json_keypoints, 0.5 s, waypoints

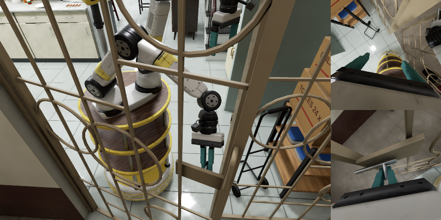R 738 -79 988, 42 -41 -81, -88 -41 -25, 14. L 509 237 1294, 0 0 -100, 0 -100 0, 110. Camera 985 -456 1674, -59 47 -66, 65 76 -4
{"right": {"points": [688.2, -30.3, 1084.9, 753.2, -72.3, 991.7, 723.8, -86.1, 983.5]}, "left": {"points": [509.6, 237.0, 1414.3, 509.3, 171.8, 1294.4, 509.3, 301.8, 1294.2]}}

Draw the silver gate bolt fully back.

{"right": {"points": [657.7, -46.2, 1085.2, 715.7, -91.7, 989.9, 698.0, -99.9, 985.1]}, "left": {"points": [510.1, 237.0, 1413.8, 510.0, 172.0, 1293.8, 510.0, 302.0, 1293.8]}}
